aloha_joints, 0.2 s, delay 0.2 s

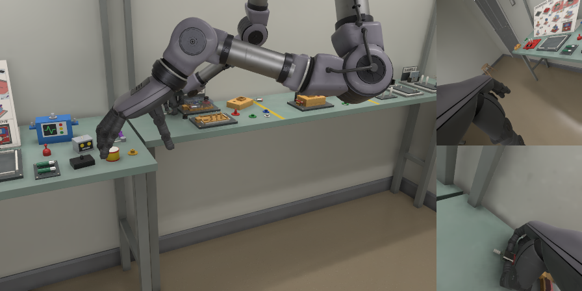R joints -5 18 54 -27 -43 95, 323 -531 0, 0 1 -100, 29 -96 -1, 8, tips 16 29 109, 22 60 110, 5 43 74, -11 40 66, -27 37 60. L joints -10 30 119 21 -69 15, 435 380 272, 0 0 -100, -100 0 0, 96, tips 15 12 123, 26 -105 124, 5 -106 125, -16 -106 122, -40 -102 103. Torso joints 680. Base. Camera 409 1075 587, -16 -90 -41, -99 17 3
[-0.173, 0.523, 2.071, 0.374, -1.205, 0.260, 1.00, 0.015, 0.012, 0.123, 0.026, -0.105, 0.124, 0.005, -0.106, 0.125, -0.016, -0.106, 0.122, -0.040, -0.102, 0.103, -0.082, 0.309, 0.946, -0.464, -0.748, 1.655, 0.09, 0.016, 0.029, 0.109, 0.022, 0.060, 0.110, 0.005, 0.043, 0.074, -0.011, 0.040, 0.066, -0.027, 0.037, 0.060, 0.680, 0.000, 0.000, 0.000]

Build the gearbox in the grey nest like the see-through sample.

[-0.174, 0.524, 2.071, 0.374, -1.205, 0.260, 1.00, 0.015, 0.012, 0.123, 0.026, -0.105, 0.124, 0.005, -0.106, 0.125, -0.016, -0.106, 0.122, -0.040, -0.102, 0.103, -0.083, 0.309, 0.946, -0.464, -0.748, 1.655, 0.00, 0.016, 0.033, 0.107, 0.022, 0.056, 0.108, 0.005, 0.043, 0.072, -0.011, 0.040, 0.064, -0.027, 0.037, 0.058, 0.680, 0.000, 0.000, 0.000]
